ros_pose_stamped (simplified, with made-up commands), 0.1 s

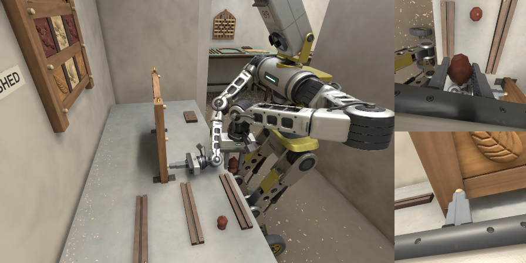R 552 50 59, 100 0 -1, 0 -100 0, 0. L 355 270 223, 0 0 -100, 99 -17 0, 37. Base. Camera 602 776 695, -19 -83 -53, -98 20 3
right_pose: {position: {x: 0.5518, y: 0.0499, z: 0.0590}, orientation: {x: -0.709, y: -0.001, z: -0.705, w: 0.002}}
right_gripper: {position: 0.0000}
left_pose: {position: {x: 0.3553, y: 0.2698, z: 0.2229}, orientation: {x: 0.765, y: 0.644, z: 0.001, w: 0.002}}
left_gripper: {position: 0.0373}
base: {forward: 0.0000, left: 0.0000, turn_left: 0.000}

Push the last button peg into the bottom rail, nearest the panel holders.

right_pose: {position: {x: 0.5609, y: 0.0483, z: 0.0610}, orientation: {x: -0.708, y: -0.001, z: -0.706, w: 0.002}}
right_gripper: {position: 0.0005}
left_pose: {position: {x: 0.3562, y: 0.2699, z: 0.2224}, orientation: {x: 0.765, y: 0.644, z: 0.000, w: 0.001}}
left_gripper: {position: 0.0275}
base: {forward: -0.0003, left: 0.0000, turn_left: 0.000}
